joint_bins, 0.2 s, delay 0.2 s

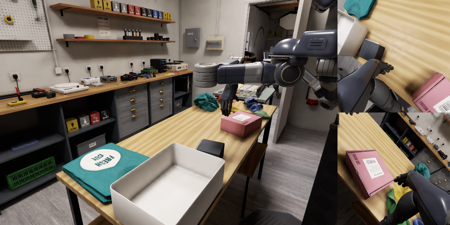R joints 79 45 -67 126 66 -93 -10, 378 -221 1012, 0 1 -100, 78 62 0, 96, tips 15 -12 123, 22 105 124, 4 106 125, -13 106 122, -28 103 103. L joints 50 88 -86 119 88 -100 157, 364 154 1012, -1 -52 -85, -2 -85 52, 96, tips 15 12 123, 21 -105 125, 4 -106 125, -12 -107 122, -28 -104 103. Torso joints 616. Base. Camera -311 983 1336, 80 -50 -33, -53 -85 -1

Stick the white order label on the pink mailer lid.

done
